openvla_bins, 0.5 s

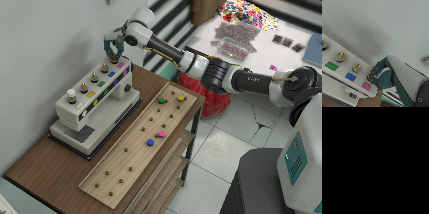R -174 -193 1435, -7 66 75, -86 -42 29, 6, tips 15 36 125, 24 57 126, 6 57 125, -10 43 56, -22 42 51. Base. Camera 1207, 7 -66 -75

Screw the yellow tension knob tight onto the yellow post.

128 128 128 128 128 128 51 128 123 128 128 133 128 128 133 128 128 126 134 128 127 132 128 128 128
